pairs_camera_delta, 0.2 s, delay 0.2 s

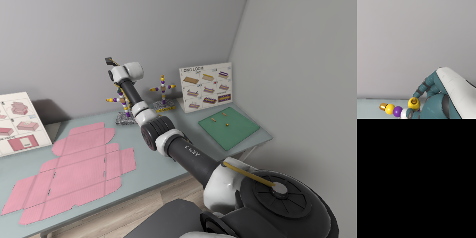R -340 -171 703, -62 60 51, -10 -70 71, 10, tips 16 29 124, 15 64 125, 7 45 63, -10 43 56, -22 42 51. Base. Head -35 41. Camera 628, 4 -71 -70

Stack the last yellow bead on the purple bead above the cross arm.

position x=+0 y=+0 z=+0 grip=+8 thumb thumb_x=+0 thumb_y=-6 thumb_z=+0 index index_x=+0 index_y=+4 index_z=+0 middle middle_x=+0 middle_y=+0 middle_z=+0 ring ring_x=+0 ring_y=+0 ring_z=+0 little little_x=+1 little_y=+0 little_z=+0 | base forward=+0 left=+0 turn_left=+0.0 | head pan=-0.1 tilt=+0.0
